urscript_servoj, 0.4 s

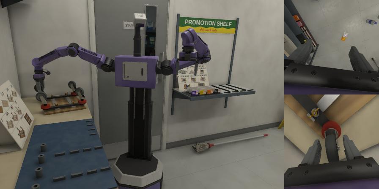R joints 142 51 -70 59 46 -77 13, 206 -803 130, 1 0 -100, 98 20 0, 56. L joints 152 68 55 97 58 142 151, 437 391 357, 0 0 -100, 0 100 0, 94. Torso joints 778. Base. Camera 1627 372 550, -94 -19 -27, -21 98 2
servoj([2.4836, 0.8882, -1.2213, 1.0331, 0.7967, -1.3424, 0.2218]) # right
rq_move(103) # right
servoj([2.6444, 1.1890, 0.9541, 1.6999, 1.0076, 2.4862, 2.6326]) # left
rq_move(0) # left
set_torso([0.778])
set_base([0.000, 0.000, 0.0000])

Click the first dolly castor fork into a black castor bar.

servoj([2.6397, 0.7211, -1.3529, 1.0946, 0.8105, -1.5195, 0.2988]) # right
rq_move(81) # right
servoj([2.6450, 1.1901, 0.9534, 1.6996, 1.0071, 2.4863, 2.6314]) # left
set_base([0.000, 0.000, 0.0006])
